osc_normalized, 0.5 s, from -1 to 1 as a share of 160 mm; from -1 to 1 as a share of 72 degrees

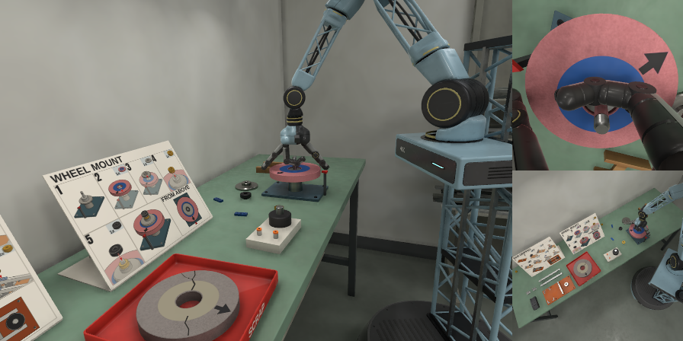R 499 -257 98, 0 0 -100, 100 -9 0, 152, tips 0 -115 162, 30 -25 120, 0 126 156, -30 125 156. Camera 636 943 439, 2 -96 -27, -100 0 -6

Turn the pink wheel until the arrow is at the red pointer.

[0.002, 0.002, -0.035, 0.000, 0.000, 0.000, -1.00, 0.000, 0.028, 0.024, 0.000, 0.000, 0.000, 0.000, -0.006, 0.006, 0.000, 0.000, 0.000]
